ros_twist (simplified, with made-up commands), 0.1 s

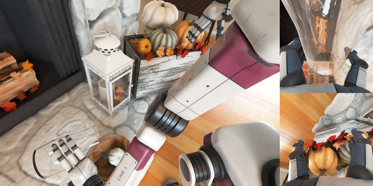R 638 9 693, 0 0 -100, 0 100 0, 126, tips 0 -75 145, 23 74 147, 0 74 147, -23 74 147. L 316 629 409, 83 54 -15, -7 -16 -98, 105, tips 0 63 145, 23 -56 147, 0 -59 147, -23 -61 147. Camera 92 468 962, 64 -22 -74, -20 -97 11

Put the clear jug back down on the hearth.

right_twist: {linear: {x: 0.000, y: -0.001, z: 0.000}, angular: {x: 0.00, y: 0.00, z: 0.00}}
right_gripper: {position: 0.126}
right_thumb: {thumb_x: 0.000, thumb_y: 0.000, thumb_z: 0.000}
right_index: {index_x: 0.000, index_y: 0.000, index_z: 0.000}
right_middle: {middle_x: 0.000, middle_y: 0.000, middle_z: 0.000}
right_ring: {ring_x: 0.000, ring_y: 0.000, ring_z: 0.000}
left_twist: {linear: {x: 0.097, y: 0.035, z: -0.009}, angular: {x: -0.95, y: -0.79, z: 0.59}}
left_gripper: {position: 0.090}
left_thumb: {thumb_x: 0.000, thumb_y: 0.000, thumb_z: 0.000}
left_index: {index_x: 0.000, index_y: 0.000, index_z: 0.000}
left_middle: {middle_x: 0.000, middle_y: 0.000, middle_z: 0.000}
left_ring: {ring_x: 0.000, ring_y: 0.000, ring_z: 0.000}
